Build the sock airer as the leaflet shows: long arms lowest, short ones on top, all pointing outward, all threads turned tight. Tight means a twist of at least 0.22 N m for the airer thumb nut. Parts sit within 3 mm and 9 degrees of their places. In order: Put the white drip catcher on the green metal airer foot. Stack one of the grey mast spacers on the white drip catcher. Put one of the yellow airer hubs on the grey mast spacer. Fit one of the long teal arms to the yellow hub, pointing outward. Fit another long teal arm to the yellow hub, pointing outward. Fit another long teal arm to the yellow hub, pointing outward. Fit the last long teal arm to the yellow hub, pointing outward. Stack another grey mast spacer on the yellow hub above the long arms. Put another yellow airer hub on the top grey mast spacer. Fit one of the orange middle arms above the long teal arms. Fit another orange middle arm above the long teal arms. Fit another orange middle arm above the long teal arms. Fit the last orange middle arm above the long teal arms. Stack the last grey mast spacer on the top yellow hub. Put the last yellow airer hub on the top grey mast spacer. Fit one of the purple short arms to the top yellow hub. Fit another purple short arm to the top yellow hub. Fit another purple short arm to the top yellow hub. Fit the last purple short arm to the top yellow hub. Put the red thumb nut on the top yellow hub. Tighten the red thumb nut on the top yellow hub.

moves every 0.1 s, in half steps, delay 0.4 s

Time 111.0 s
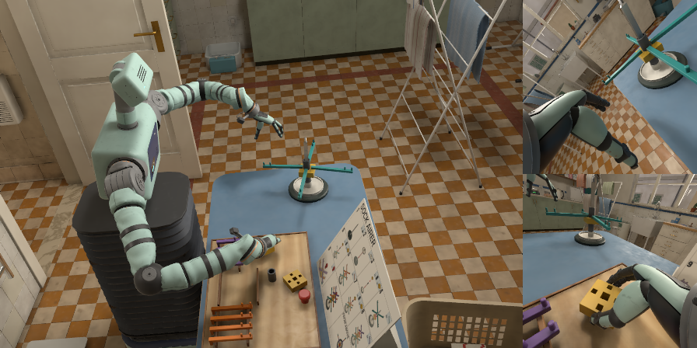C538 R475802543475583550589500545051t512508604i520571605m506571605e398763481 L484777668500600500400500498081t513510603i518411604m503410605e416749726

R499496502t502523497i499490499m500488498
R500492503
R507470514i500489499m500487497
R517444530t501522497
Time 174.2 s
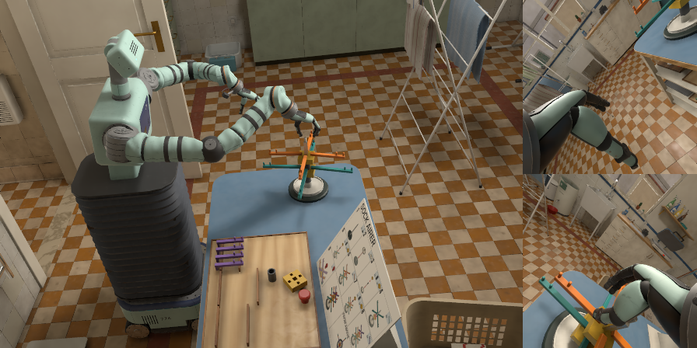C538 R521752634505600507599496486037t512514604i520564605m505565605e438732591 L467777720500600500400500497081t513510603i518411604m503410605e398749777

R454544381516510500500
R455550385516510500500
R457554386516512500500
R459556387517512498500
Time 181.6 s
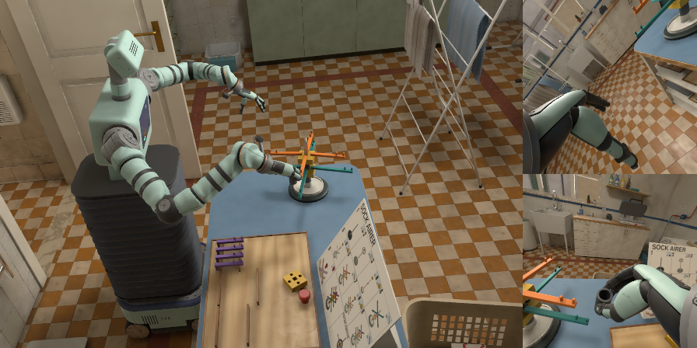C538 R506754582528583549588499452019t513523604i519555605m506554605e413749545 L467777719500600500400500497081t513510603i518411604m503410605e398749776

R523472592
R515490572t503521493
R508500546
R502504525
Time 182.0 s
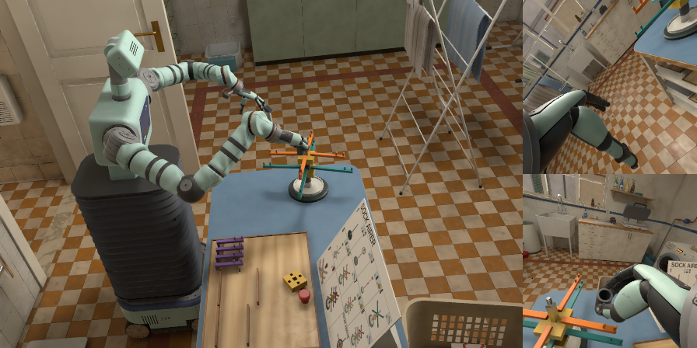C538 R515742605528583548588499452019t512524604i520555605m505554605e428742561 L467777719500600500400500497081t513510603i518411604m503410605e398749776

R497502510
hold
hold
hold
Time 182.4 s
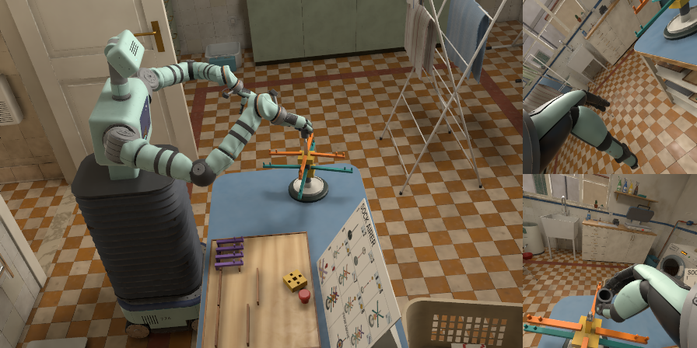C538 R518741619528583548588498452019t512523604i520555605m505554605e432740570 L467777720500600500400500497081t513510603i518411604m503410605e398749777

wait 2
R498498496
hold
R497498497
hold
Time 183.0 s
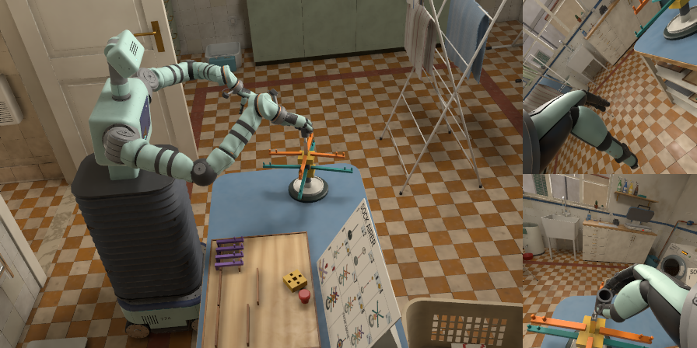C538 R518741620528583548588498452019t512523604i520555605m505554605e432741570 L467777720500600500400500497081t513510603i518411604m503410605e398749777

hold
R497502510
R499510520502500501500
R500514516
R498516506
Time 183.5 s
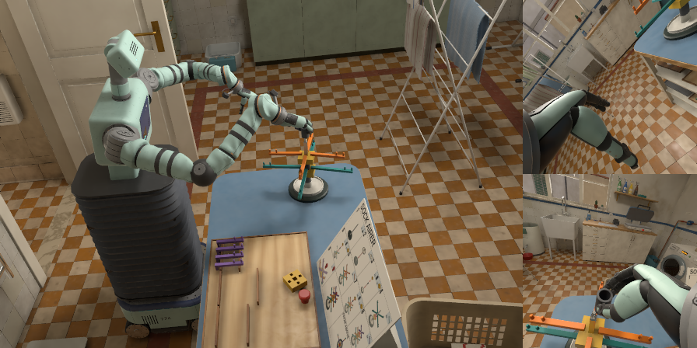C538 R518742619528583548588498452019t512523604i520555605m505554605e432741569 L467777719500600500400500497081t513510603i518411604m503410605e398749777

R496518499
R497522497
R497526497
R497526500
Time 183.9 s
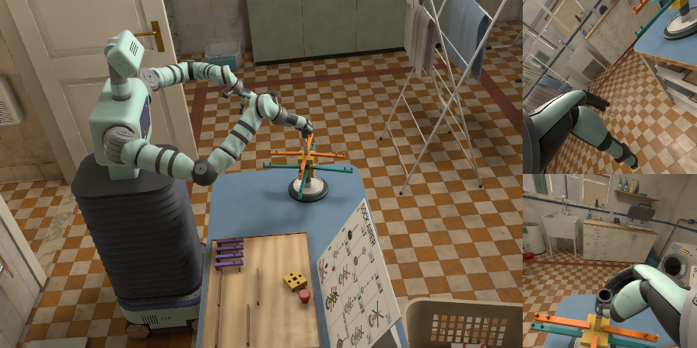C538 R518744623527583549588499452019t512523604i520555605m505554605e432743571 L467777720500600500400500497081t513510603i518411604m503410605e398749777

R498532499
R498538499
R497540497
R496540499
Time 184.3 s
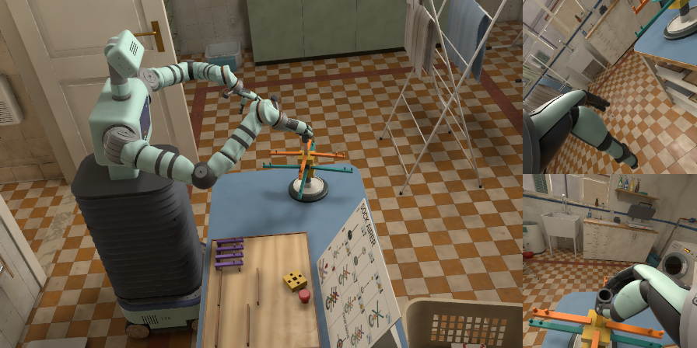C538 R518750622528583549588499452019t512523604i520555605m505554605e431746570 L467777719500600500400500497081t513510603i518411604m503410605e398749777

R496534499
R497524500m500491497
R497510500
hold
